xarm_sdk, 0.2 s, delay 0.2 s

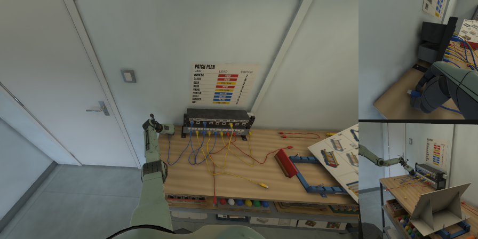R 681 -479 19, 37 -26 -89, -58 -82 0, 11, tips 21 34 149, 21 77 150, 8 52 90, -14 48 80. Base. Head -43 41. Camera 92 -56 782, 55 -51 -66, -68 -74 0
arm.set_servo_cartesian([681.4, -479.5, 19.1, -179.9, -27.1, -35.3])
arm.set_gripper_position(84)
arm.move_thumb(20.7, 33.9, 149.0)
arm.move_index(21.0, 76.5, 150.2)
arm.move_middle(7.6, 52.1, 89.8)
arm.move_ring(-13.6, 48.4, 79.9)
base.move(0.0, 0.0, 0.0)
head.move(-42.6, 41.4)

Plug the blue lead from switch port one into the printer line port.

arm.set_servo_cartesian([680.7, -480.3, 16.9, -180.0, -26.9, -35.3])
arm.set_gripper_position(0)
arm.move_thumb(18.8, 41.7, 149.2)
arm.move_index(21.4, 68.5, 150.3)
arm.move_middle(7.5, 52.1, 89.9)
arm.move_ring(-13.6, 48.0, 79.9)
base.move(0.2, 0.0, 0.0)
head.move(-42.5, 41.4)
